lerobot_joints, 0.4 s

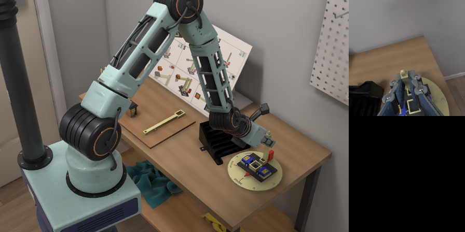R joints -17 47 -23 126 -26 -41 -154, 595 7 118, 70 10 -71, 16 -99 1, 11. Torso joints 424. Base. Camera -258 -858 1211, 39 66 -64, 86 -51 0
{"j1.pos": -17.2, "j2.pos": 46.9, "j3.pos": -22.6, "j4.pos": 126.0, "j5.pos": -25.6, "j6.pos": -40.6, "j7.pos": -154.3, "grip.pos": 8, "t1.pos": 424.5, "forward.pos": 0.0, "left.pos": 0.0, "turn_left.pos": 0.0}

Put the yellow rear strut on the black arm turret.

{"j1.pos": -17.1, "j2.pos": 47.0, "j3.pos": -22.4, "j4.pos": 126.1, "j5.pos": -25.8, "j6.pos": -41.0, "j7.pos": -154.3, "grip.pos": 0, "t1.pos": 424.4, "forward.pos": 0.0, "left.pos": 0.1, "turn_left.pos": 0.0}
